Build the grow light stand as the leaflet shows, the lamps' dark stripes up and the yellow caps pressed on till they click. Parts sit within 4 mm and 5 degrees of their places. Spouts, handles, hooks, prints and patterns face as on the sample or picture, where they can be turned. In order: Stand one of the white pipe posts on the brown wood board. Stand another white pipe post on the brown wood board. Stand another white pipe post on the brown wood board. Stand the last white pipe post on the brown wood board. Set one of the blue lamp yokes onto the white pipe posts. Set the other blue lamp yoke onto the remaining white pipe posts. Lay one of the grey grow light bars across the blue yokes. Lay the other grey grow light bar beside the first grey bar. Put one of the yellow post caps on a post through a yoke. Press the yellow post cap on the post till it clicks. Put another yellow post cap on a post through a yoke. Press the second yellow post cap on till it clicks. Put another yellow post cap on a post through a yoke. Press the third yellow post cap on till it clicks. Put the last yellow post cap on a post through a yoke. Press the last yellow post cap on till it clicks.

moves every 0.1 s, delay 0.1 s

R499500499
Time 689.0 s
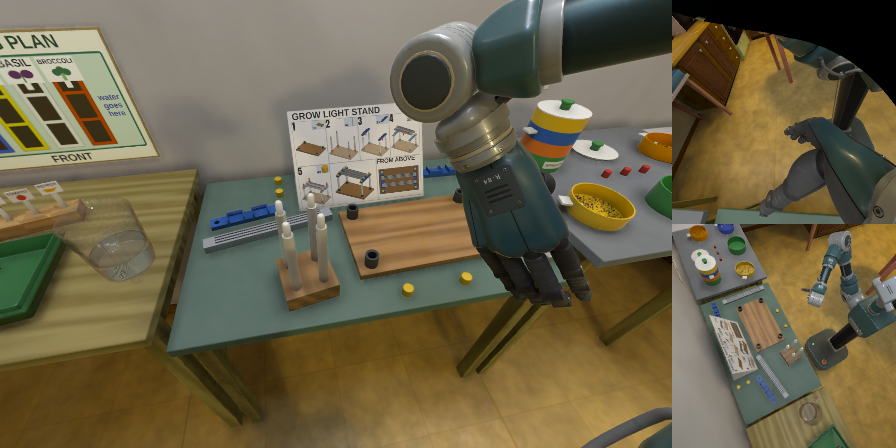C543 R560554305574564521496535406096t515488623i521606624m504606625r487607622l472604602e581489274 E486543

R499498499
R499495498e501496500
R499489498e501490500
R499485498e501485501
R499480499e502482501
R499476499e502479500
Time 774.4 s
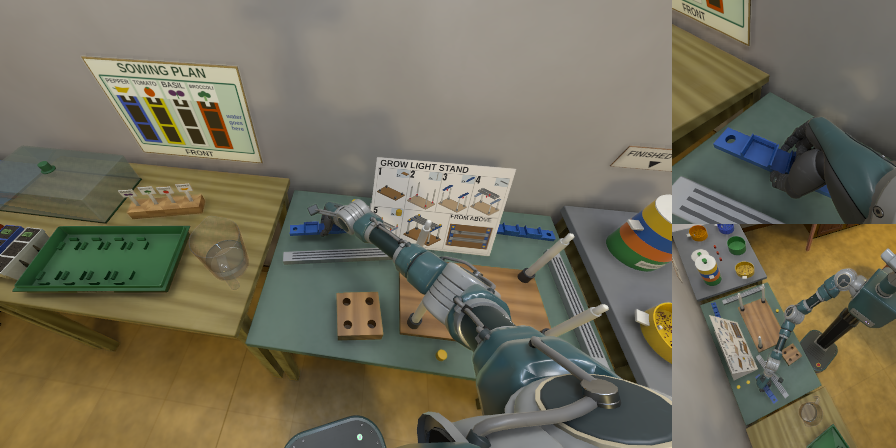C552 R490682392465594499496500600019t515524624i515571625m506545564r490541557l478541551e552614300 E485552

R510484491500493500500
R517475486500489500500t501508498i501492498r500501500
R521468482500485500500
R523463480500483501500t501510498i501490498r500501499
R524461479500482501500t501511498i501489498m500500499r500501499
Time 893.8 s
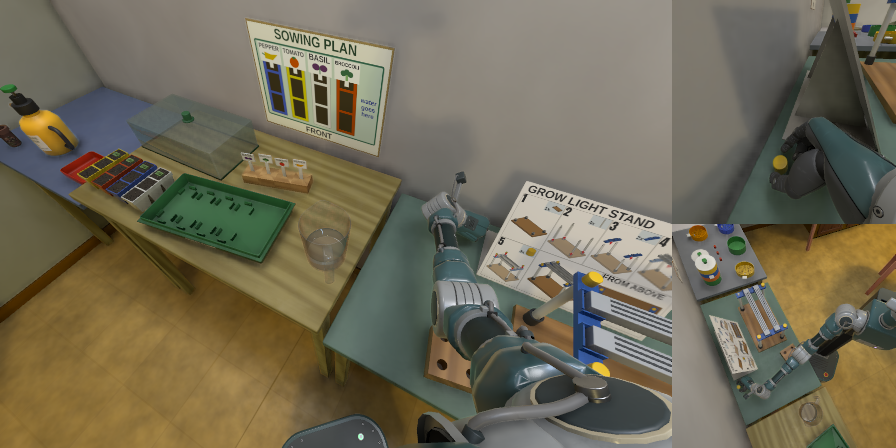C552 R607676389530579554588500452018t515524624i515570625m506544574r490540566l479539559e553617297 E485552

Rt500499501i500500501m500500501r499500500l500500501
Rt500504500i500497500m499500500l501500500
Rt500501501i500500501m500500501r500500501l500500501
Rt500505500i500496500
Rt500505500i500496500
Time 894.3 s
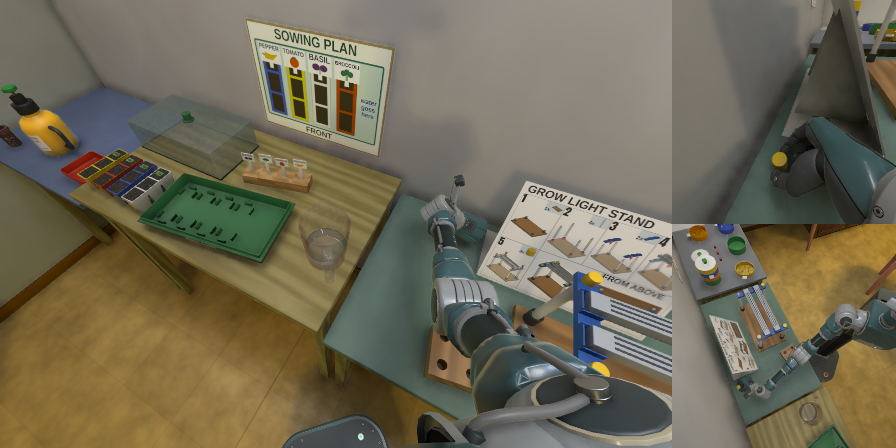C552 R607678390530579554588500452014t515527625i515568626m506543574r490540566l479539560e553617297 E485552

Rt500505500i500495500
Rt499500500i500499500
Rt500506498i501493498m500500499r500500499l501500499
Rt501513496i502486496m500500497r500500497l501500497
Rt502519494i502482494
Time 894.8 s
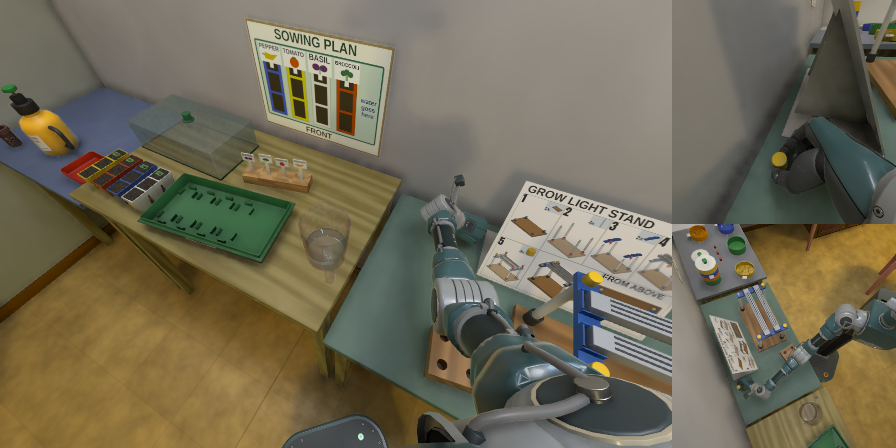C552 R607678389530579554588500452010t515530624i516565625m507543574r490540566l479539560e553617297 E485552

R500498499m500500497r500500497l501500497
R500494499t502518494i503483494m500500497r500500497l501500497
R499488499m500500497r500500497
R499482498m500500497r500500497l500500498
R499477499m500500497r500500497l500500498
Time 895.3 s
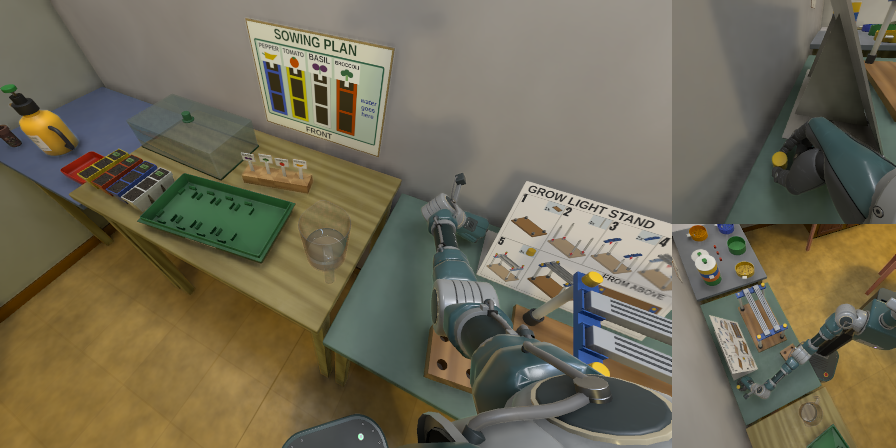C552 R607675390529579554588500452008t515531624i516564625m507544569r490540561l480539555e553618296 E485552

R499477499
R499481499m500500497r500501497l500501498
R499488499
Rm500500497
hold
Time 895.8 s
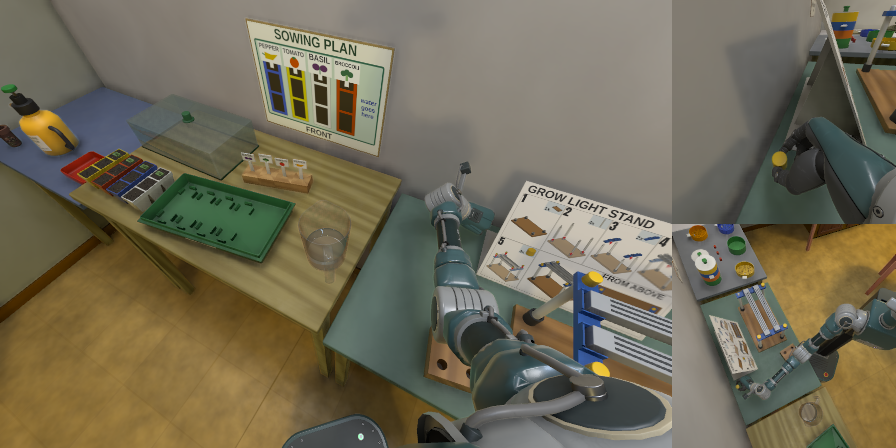C552 R607666390529579554588500452008t515531624i517564625m507544565r491541557l479540552e553619294 E485552

Rm500501498r499501499l500501499
R499497499
R494490501
R488481503t503518494r500502499l500501499
R482468507
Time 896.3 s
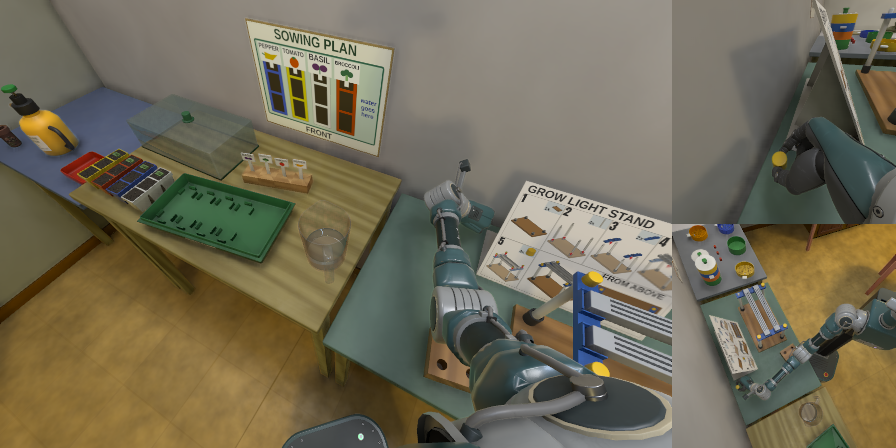C552 R604663391529579554588500452008t515531624i517564625m507545563r490542556l478541551e551619294 E485552

R479459508500500499500
R482452508500499499500
R487450506e498493510
R494447505e503491511
R500447502500499500500e504490511
